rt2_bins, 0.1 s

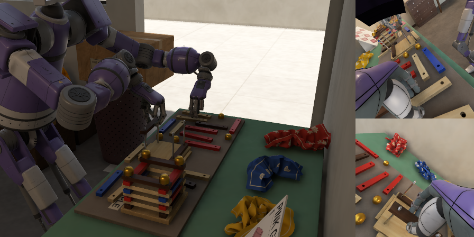R 416 41 127, 0 -1 -100, 100 3 0, 15, tips 15 31 124, 23 61 125, 7 60 125, -10 42 56. L 463 354 46, 0 0 -100, -3 100 0, 28, tips 15 -25 125, 24 -69 125, 6 -68 125, -10 -40 66. Base. Camera 922 -1007 634, -34 85 -39, 93 37 1

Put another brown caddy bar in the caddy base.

0 128 128 120 128 128 128 254 128 128 128 128 128 128 128 128 128 128 128 128 128 128 128 128 128 128 180 128 128 128 128 128 128 128 128 128 128 128 128 128 128 128
